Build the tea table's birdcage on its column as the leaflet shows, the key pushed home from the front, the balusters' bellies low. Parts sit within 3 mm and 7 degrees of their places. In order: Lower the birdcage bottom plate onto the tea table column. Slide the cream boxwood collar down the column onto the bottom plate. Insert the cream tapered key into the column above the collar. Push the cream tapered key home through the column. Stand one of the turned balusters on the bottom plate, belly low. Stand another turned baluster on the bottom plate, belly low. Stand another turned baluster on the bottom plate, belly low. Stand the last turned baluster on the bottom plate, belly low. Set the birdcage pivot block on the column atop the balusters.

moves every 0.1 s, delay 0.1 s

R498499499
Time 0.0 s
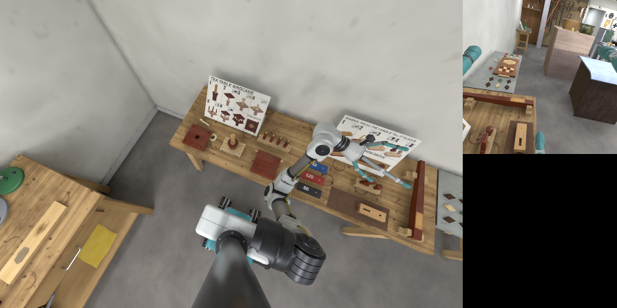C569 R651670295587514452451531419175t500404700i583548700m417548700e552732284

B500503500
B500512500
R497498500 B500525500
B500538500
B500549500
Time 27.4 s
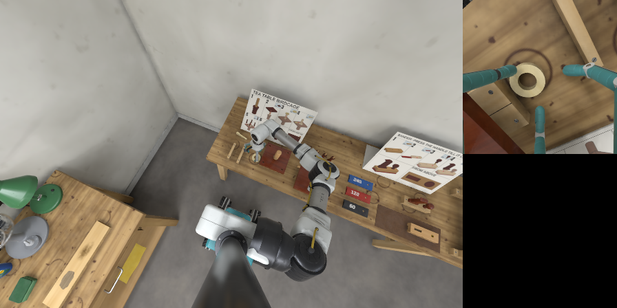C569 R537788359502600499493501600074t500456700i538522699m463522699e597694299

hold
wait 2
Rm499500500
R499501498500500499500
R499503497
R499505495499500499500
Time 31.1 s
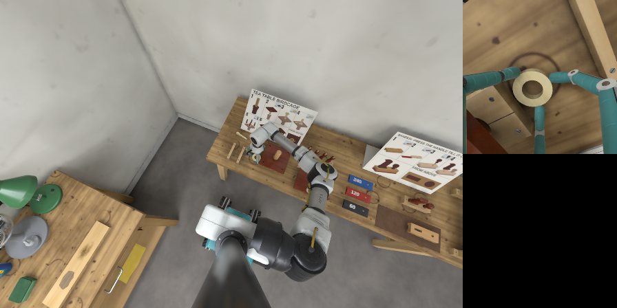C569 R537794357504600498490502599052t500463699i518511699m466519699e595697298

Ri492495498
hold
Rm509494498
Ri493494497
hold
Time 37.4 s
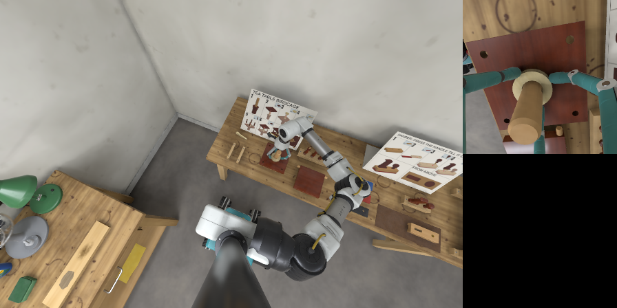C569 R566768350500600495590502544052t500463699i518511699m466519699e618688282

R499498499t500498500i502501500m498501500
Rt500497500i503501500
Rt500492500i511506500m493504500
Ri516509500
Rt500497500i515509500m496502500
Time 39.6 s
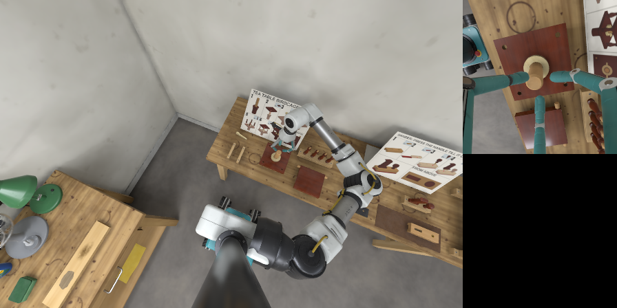C569 R566741350501600498593500537031t500477698i519510698m482511698e621676283

R482478511510524500500t500496502i505503502m495503502
R478486515510524501500
R475494517510525502500i505503502
R475501518510524503500m498501501e491511507
R474506517511524504500e490515506
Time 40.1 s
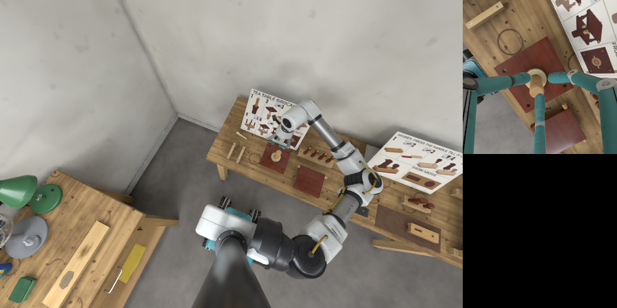C569 R561733356502599510600497507029t500478699i518510699m482511699e620674286

R475510517511524505500
R475513517511524505500
R476515517511524506500
R477516516511524507500
R477517516511523508500
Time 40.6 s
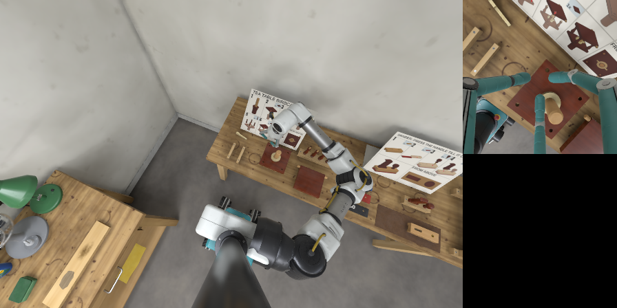C569 R551738364501597524596506472030t500478699i518510699m481511699e615682289

R478517515511523509500
R478518516508523509500
R477519517505524510500
R476519518503524511500
R476520519502525511500
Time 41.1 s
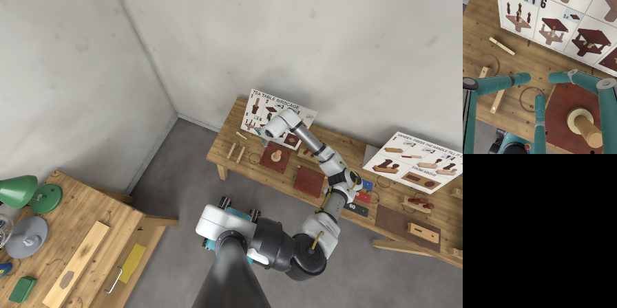C569 R544744371499594534583519448030t500478699i518510699m481511699e611688290

R476519519501525511500
R477519518501525511500
R477519519500524511500
R476520518500524511500
R476519518500524511500
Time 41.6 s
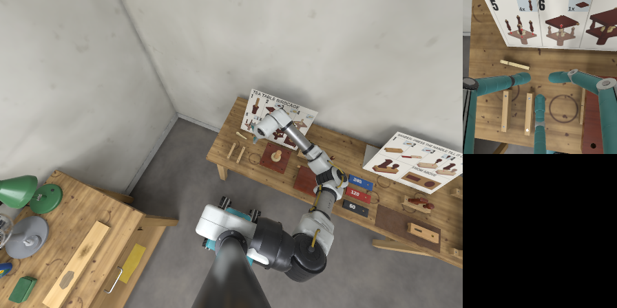C569 R534752379497593536556531423030t500478699i518510699m481511699e601697294

R476520518500525510500
R476519519500525510500
R477520519500524511500
R478519518499523512500
R479519517497522514500
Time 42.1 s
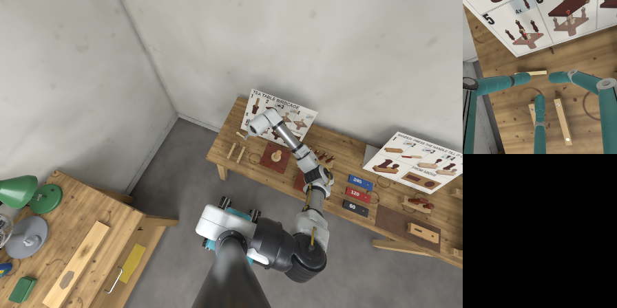C569 R527759386496593536527536411030t500478699i518510699m481511699e592702296

R480517517496521515500
R481518517494520516500
R482519517494520516500
R483519516493520516500
R483521515492520516500
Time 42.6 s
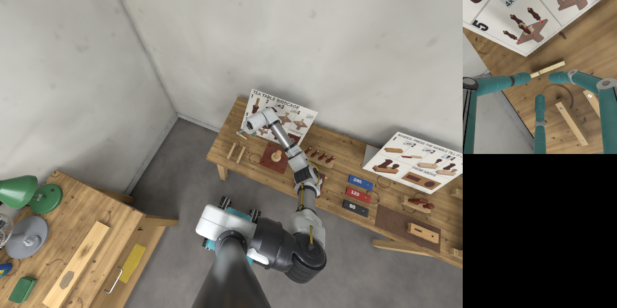C569 R519767392487594533494532406030t500478699i518510699m481511699e583708298

R484522514491520516500
R485523513491521515500
R487525512491521514500
R489526510490520513500
R491525508490518512500
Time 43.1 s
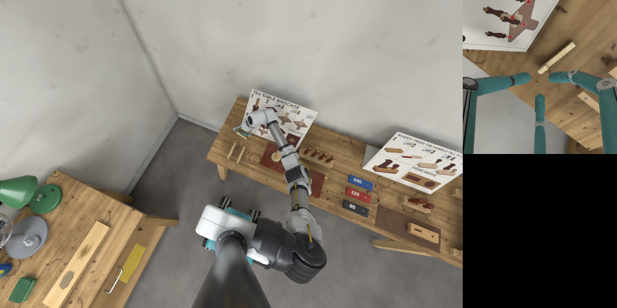C569 R513776397476593527463517409030t500478699i518510699m481511699e574711299

R494522505492515510500
R496517502494512507500
R498510501496508505500
R498505500498504502500
hold
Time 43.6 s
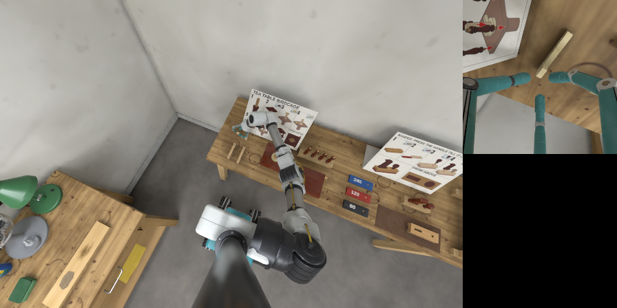C569 R510784399468592522444500417030t500478699i518510699m481511699e567712300

hold
hold
hold
R500501499
R500504499
R500506499500501500500
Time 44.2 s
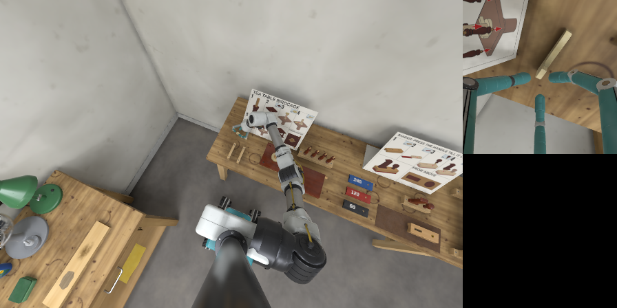C569 R510785400468592522444500417030t500478699i518510699m481511699e567712300

R499507499
R499507499e495504498
R499507499
R499507499
R498507499
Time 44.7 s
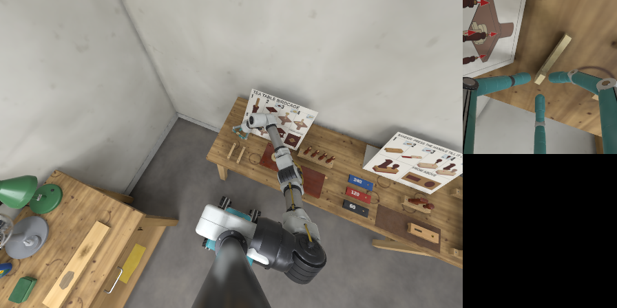C569 R511788400468592522443500418030t500478699i518510699m481511699e566713300

R498507499
R498507499
R499507499
R499507499
R499507499
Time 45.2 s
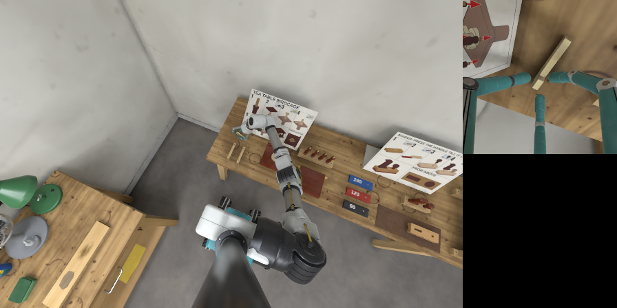C569 R511791399468592522443500418030t500478699i518510699m481511699e565714300

R499505499
hold
hold
Rt500501500i499500500m501499500
Rt500504500i496498500m504497500
R499499500
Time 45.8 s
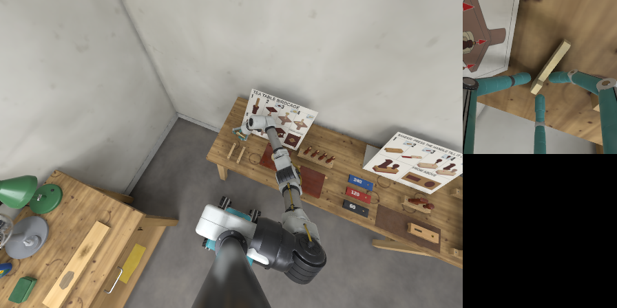C569 R511792399468592522443500418030t500478699i518510699m481511699e564714299

Rt500504500i496498500m504498500
Rt500504500i496498500m504498500
Rt500504500i496498500m504498500
Rt500504500i496498500m504498500
Rt500504500i496498500m504498500
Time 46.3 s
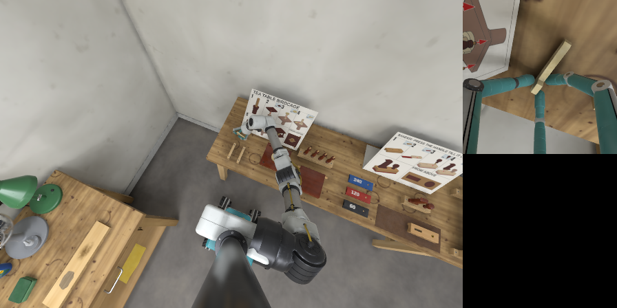C569 R511793400468592522443500418016t500485699i512507699m488507699e564714300

Rt500501500i496497500m504497500
Rt500499500i496497500m500499500
Ri496497500
Ri496497500
Ri495496500
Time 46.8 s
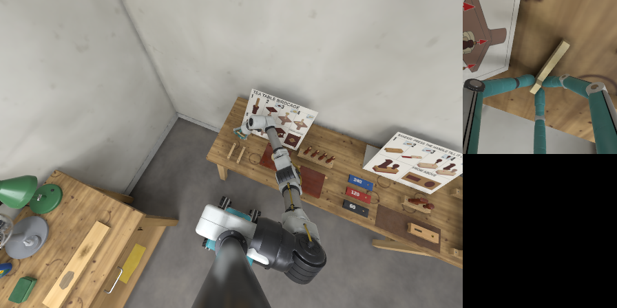C569 R511792400468592522443500418011t500485700i507505700m490506700e564714300

Rt500503499i497498499m503498499
Rt500508497i493495496m509495497
Rt500512496i490493494m513493495
Ri491492495m510494496
Ri491491495m508494496
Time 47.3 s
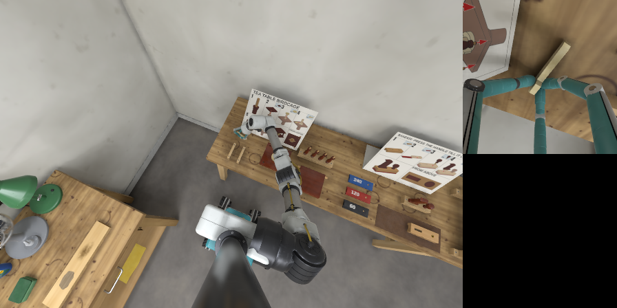C569 R511793400468592522443500418005t500487699i504504699m494504699e564714300

hold
Rt500509497
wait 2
R499493499500499499500i492490495m507494497
R500485498500496499500
R502475493500491497500
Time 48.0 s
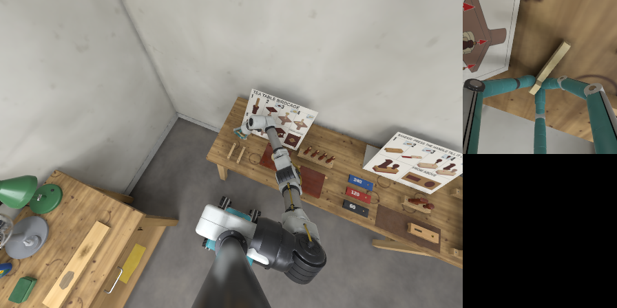C569 R511792399468592522443500418004t500486699i504504699m494504698e564714300

R505468487500486495500
R510465478500481494500
R514465471500478494500
R518469465500476494500t500510497i493490496m506493497
R520473461499475494500
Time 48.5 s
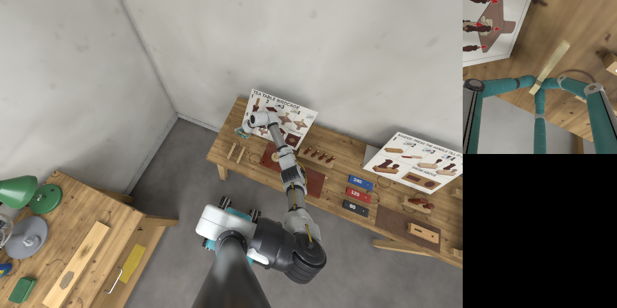C569 R513782394470594517458504409004t500486699i504503699m494504698e571712299

R522477459499475494500
R522479457498475495500
R522480457498475495500e529498486
R522481456498475496500
R522481456498474496500
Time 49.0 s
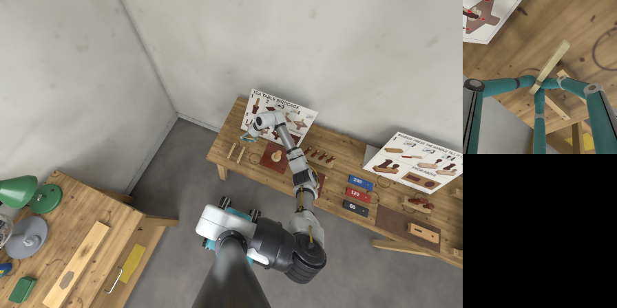C569 R522773378473596508490505401004t500486699i504503699m494503698e584711294

R522481456498474497500
R522481457497474497500i494489496m505494497
R522481457497475498500
R522481457497475498500
R522482457497475499500
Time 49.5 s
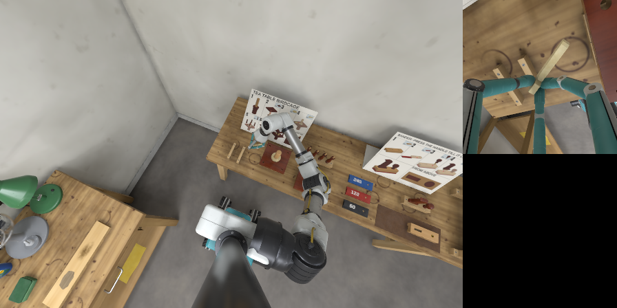C569 R531766361477597497524503403004t500486699i504503699m494503698e595710289

R523481457497474499500
R523481457497474500500e532481487
R523481457497474501500e536472488
R523483456496475501500e536471487
R524484457496475502500e534473485
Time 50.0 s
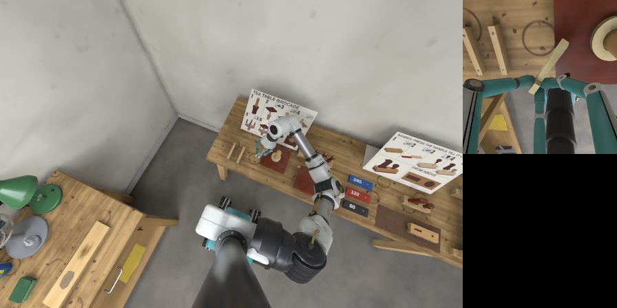C569 R541759343481597486557500418004t500486699i504503699m494503698e609702282

R525487457495475502500i494490496m504493498e532473484
R528491460496475503500e529478481
R529498464496476503500e525483480
R529509475496477503500e517493482
R526519488496479503500
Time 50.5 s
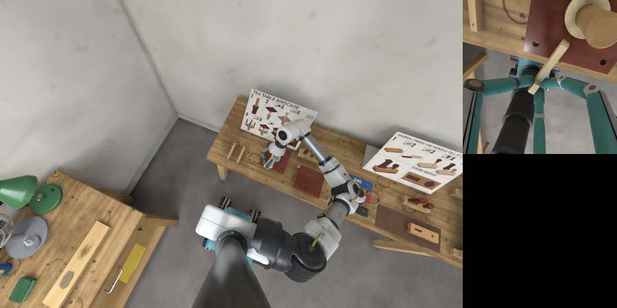C569 R551755327484596476581499441004t500486699i504503699m494503698e620694275

R519522499496483503500
R512520505497487502500
R506513505498492501500
hold
R500502501500498500500
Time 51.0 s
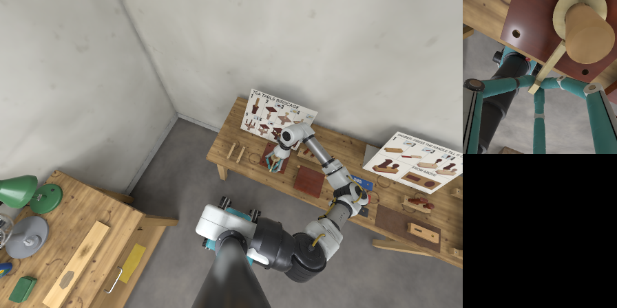C569 R558762326486594469591500458004t500486699i504503699m494503698e619695276

hold
hold
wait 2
R500500500501499501500
R501500500502499502500
R502501500502498503500
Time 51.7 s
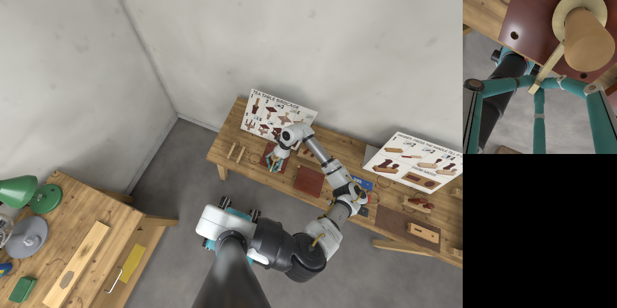C569 R558763326486594469591500459004t500486699i504503699m494503698e619695276

R502500500502499504500
R502500502
R502500504
R501500505
R501500506
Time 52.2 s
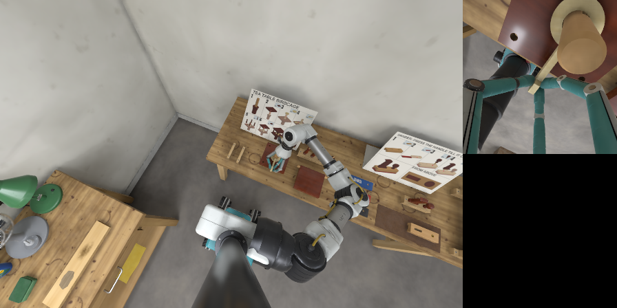C569 R559763327483594471592505460004t500486699i504503699m494503698e620696274

R501499506
R502499505
R501499504
hold
hold
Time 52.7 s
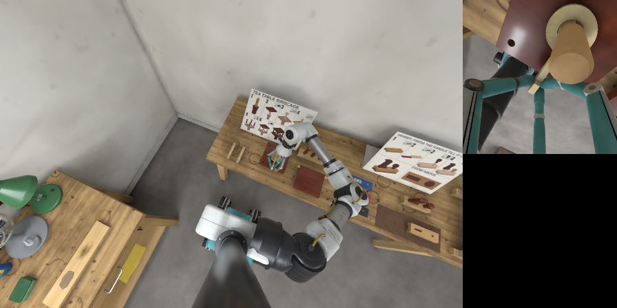C569 R560764329483594471592505460004t500486699i504503699m494503698e619695275

Rt500511496m503493498
hold
hold
R501499504
R503499509
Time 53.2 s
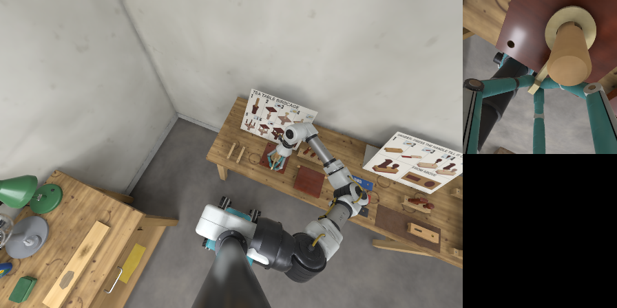C569 R560764330483594471592505460005t500485699i504503699m493502698e619695275

R505500513501500500500
R505500515
R505500514
R504499511
R502499507
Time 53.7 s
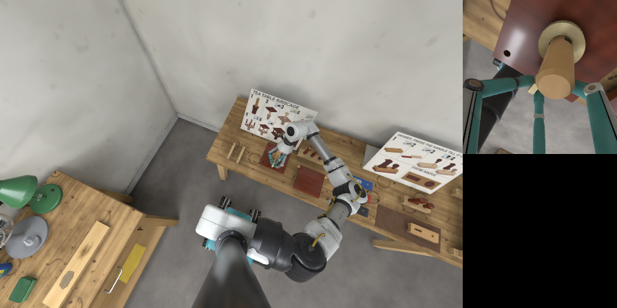C569 R562764335482594471592505460005t500485699i504503699m493502698e618694278

R501499504
hold
hold
hold
hold
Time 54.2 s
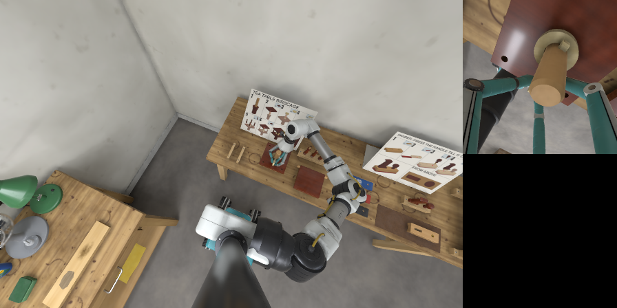C569 R563764336482594472592505460005t500485699i504503699m493502698e618694278

Rt500506498i497495498m502497499
Rt500499500i500500501m500500501
Ri501500500m499500500
Rt500499500i502501500m498501500
Rt500499500i502501499m498501499
Rt500498500i503501500m497501500
Rt500495500i509504500m493504500
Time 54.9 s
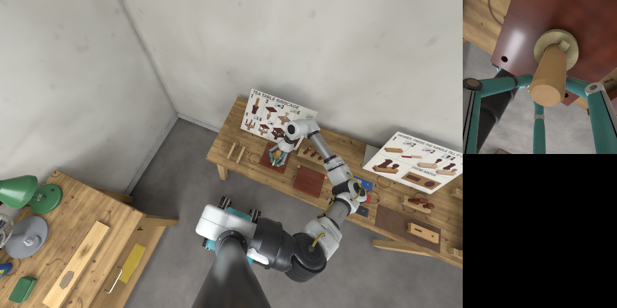C569 R563764336482594472592505460009t500483699i505504699m492504699e618694278

Rt500496500i509505501m494504501
Rt500499500m495504500
Rt500502500i503502500m498502500
Rt500503500m499501500
Ri501500500
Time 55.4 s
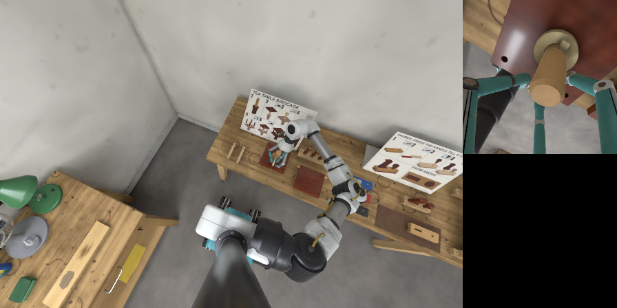C569 R563764336482594472592505460024t500480699i515509700m484508699e618694278

hold
hold
R498499498503500498500
R497499496507500496500
R496499494513501493500
R495499492518501491500
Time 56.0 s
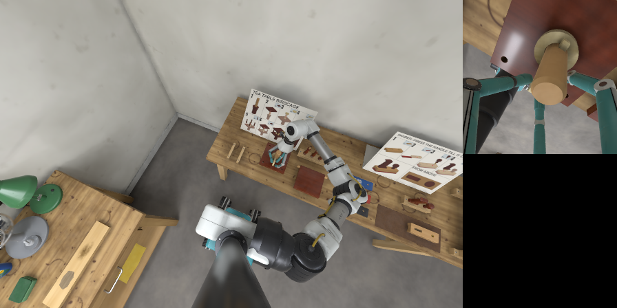C569 R563764336484596475592505461024t500482699i516509700m484509699e618694277

R494499491521501490500
R494500490523501489500
R493500490523501489500
R493500490524502488500
R493500491524502488500
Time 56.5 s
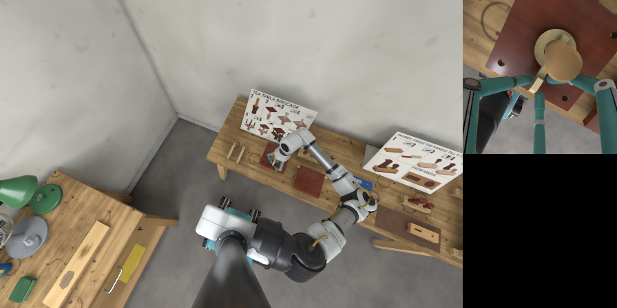C569 R563765335498600503592503460024t500482699i516509700m484509699e624693269

R493501491524501488500
R493502491524501488500
R493502490524501488500
R493502490523501488500
R494502491522501489500
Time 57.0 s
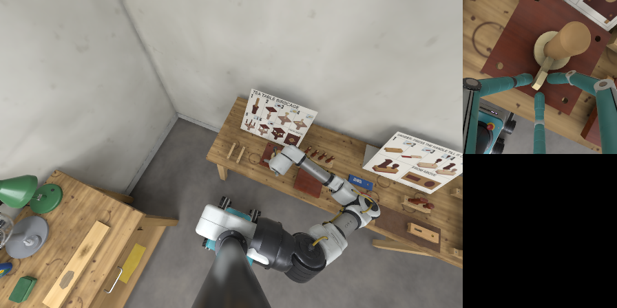C569 R562766334516592536591500459024t500482699i516509700m484509699e626695262

R494501493518501491500
R495500495514501493500
R496500497509501496500
hold
hold
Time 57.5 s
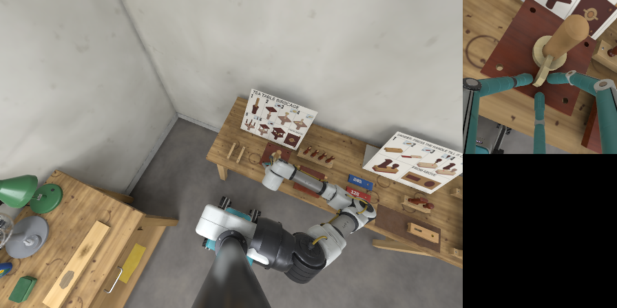C569 R561766333524582551591500458024t500482699i516509700m484509699e625699261

Rt500502500i498498500m502500500
R499499499t500504500i496497500m504499500
Rt500504500i496498500
Rt500504500i495498500m503498500
Rt500504500i495498500m503498500
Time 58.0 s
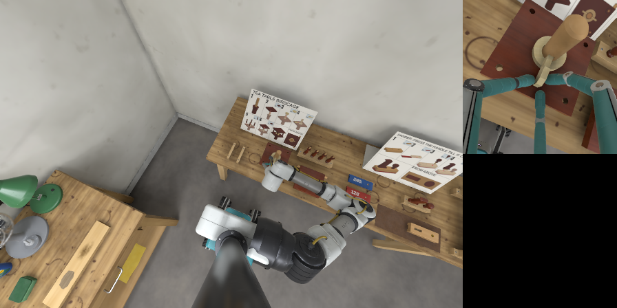C569 R561766333524582552591500458015t500486699i512507700m488508699e625699260

Rt500505500i496497500m503498501
Rt500499500i500499500m503498501
Rm504498500
Rm505497499
Rm505497500
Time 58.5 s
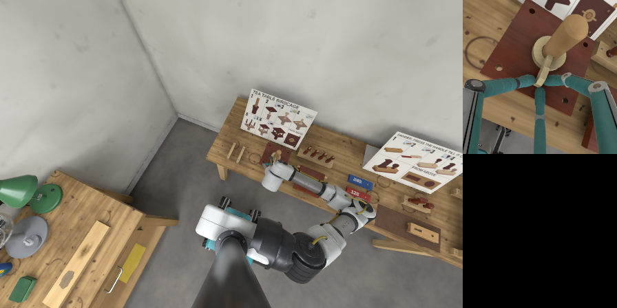C569 R561766333524582552591500458011t500486700i510506700m492505700e625699260

Rm504497500
Rt500504499i495497498m502498499
Rt500507498i492495497m505497497
Rt500505499i494496498m503498498
Rt500504499m503498499
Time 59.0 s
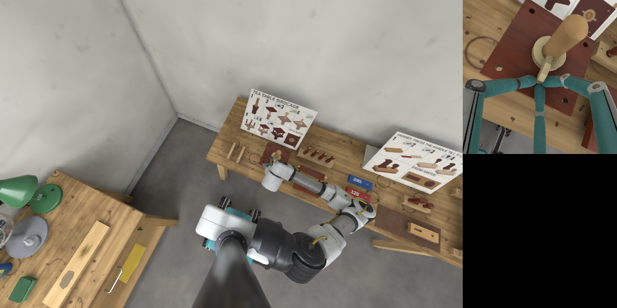C569 R561766333524582552591500458003t500488699i507506699m497501698e625699260

Rt500505499i495495498m504498499
Rt500506498i493494497m505498498
Ri493493497m505498498
hold
Ri495497498m503499499
hold
Rt500497501i498498501m500501502
R499499501
R500499503i497497500
R501499505t500502499i496497498m504500498
